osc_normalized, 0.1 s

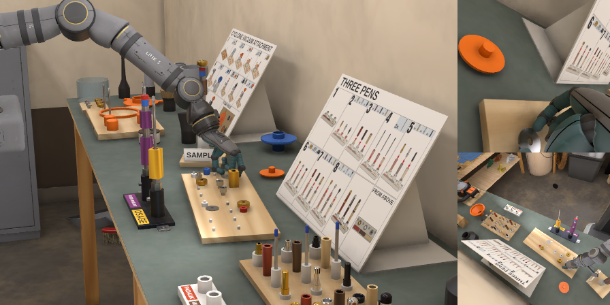R 620 -219 792, 0 0 -100, 53 -85 0, 13, tips 14 20 91, 14 56 92, 6 36 55. Base. Camera 132 -1833 1339, 28 92 -28, 96 -29 -1

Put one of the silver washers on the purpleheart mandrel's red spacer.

[0.001, -0.002, 0.026, 0.000, 0.000, 0.000, 1.00, 0.000, 0.000, 0.000, 0.000, 0.000, 0.000, 0.000, 0.000, 0.000, 0.000, 0.000, 0.000]
